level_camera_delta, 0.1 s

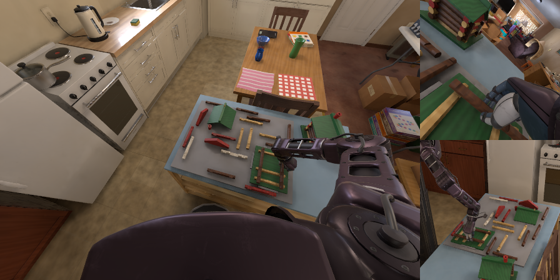R 390 714 261, -5 100 2, 95 5 -30, 13, tips 12 25 104, 20 51 106, 5 51 105, -8 35 48, -18 34 44. Base. Head -2 60. Camera 1586, 0 86 50, 100 0 0

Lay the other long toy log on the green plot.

R502505500502501505487t502515495i499492497m500493497r500500501l500500500 B500500500
